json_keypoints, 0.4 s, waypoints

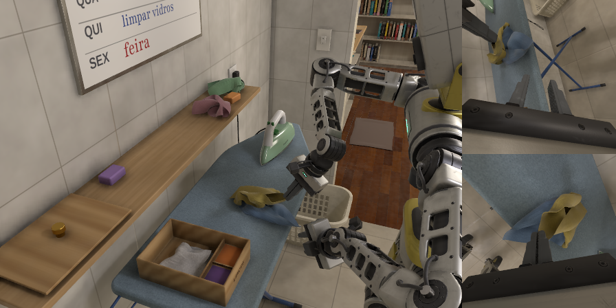R 389 20 977, 50 -2 -87, 77 -45 45, 1. L 310 165 941, 48 -59 -65, -49 43 -76, 35. Base. Camera 236 941 1653, 30 -81 -50, -94 -33 -2
{"right": {"points": [329.3, 22.0, 1081.0, 381.2, 24.7, 972.4, 397.5, 15.1, 982.0]}, "left": {"points": [252.5, 236.2, 1019.2, 296.7, 177.2, 920.6, 323.8, 153.7, 962.0]}, "base": [0.0, 0.0, 0.000]}

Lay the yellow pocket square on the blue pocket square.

{"right": {"points": [302.4, 37.7, 1050.1, 357.4, 39.5, 943.0, 372.7, 30.8, 952.6]}, "left": {"points": [252.2, 241.2, 1017.4, 296.6, 182.2, 918.9, 323.2, 158.3, 960.5]}}
